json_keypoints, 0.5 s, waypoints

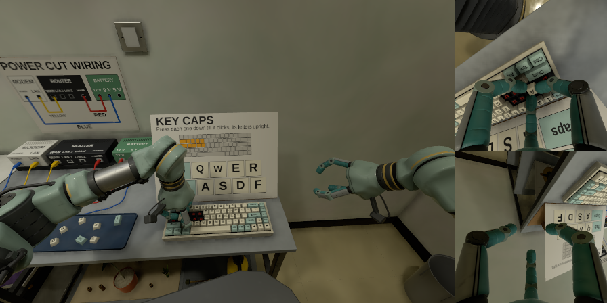R 395 -406 130, 65 27 -71, 26 80 54, 56, tips 0 -36 147, 31 18 147, -31 18 146. L 462 14 35, -1 0 -100, 22 97 0, 15, tips 0 16 132, 14 -8 133, -14 -8 133. Base. Camera 108 -27 534, 77 -22 -60, -28 -96 0
{"right": {"points": [316.3, -438.1, 214.9, 384.9, -436.2, 109.4, 404.5, -375.4, 150.4], "thumb": [0.0, -36.0, 146.6], "index": [31.2, 18.1, 146.5], "middle": [-31.0, 18.0, 146.3]}, "left": {"points": [463.0, 13.4, 155.0, 466.2, 30.8, 35.0, 458.3, -3.8, 35.0], "thumb": [0.0, 15.7, 132.2], "index": [13.5, -7.8, 133.0], "middle": [-13.8, -7.9, 133.1]}, "base": [0.0, 0.0, 0.000]}

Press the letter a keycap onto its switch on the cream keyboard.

{"right": {"points": [316.4, -438.1, 214.8, 385.0, -436.3, 109.4, 404.5, -375.6, 150.3], "index": [31.1, 18.0, 146.5], "middle": [-31.0, 18.1, 146.2]}, "left": {"points": [463.4, 13.0, 150.0, 467.1, 32.6, 30.0, 458.2, -6.2, 30.0], "thumb": [0.0, 17.5, 132.3], "index": [15.0, -8.2, 132.6], "middle": [-15.3, -8.3, 132.8]}, "base": [0.1, 0.1, 0.000]}
